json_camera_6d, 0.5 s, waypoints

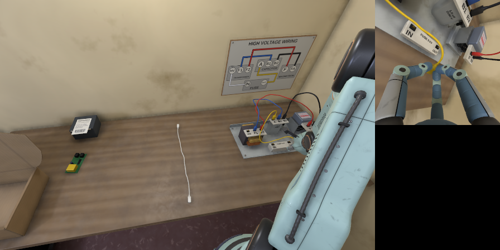R 512 88 796, 32 13 94, 88 -42 -24, 4, tips 0 -20 145, 3 2 146, -6 2 147. Base. Head -33 45. Camera 742, 0 -70 -71
{"arm": {"position": [0.512, 0.088, 0.796], "rotation": [-0.361, -0.898, 0.250, 0.877, -0.418, -0.238], "gripper": 0.004, "thumb": [0.000, -0.020, 0.145], "index": [0.003, 0.002, 0.146], "middle": [-0.006, 0.002, 0.147]}, "base": [0.000, 0.000, 0.000], "head": [-0.584, 0.789]}

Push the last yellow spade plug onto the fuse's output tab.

{"arm": {"position": [0.524, 0.057, 0.815], "rotation": [-0.297, -0.949, -0.107, 0.937, -0.268, -0.226], "gripper": 0.049, "thumb": [0.000, 0.014, 0.122], "index": [-0.036, -0.021, 0.097], "middle": [0.037, -0.021, 0.096]}, "base": [0.000, 0.000, 0.000], "head": [-0.582, 0.789]}
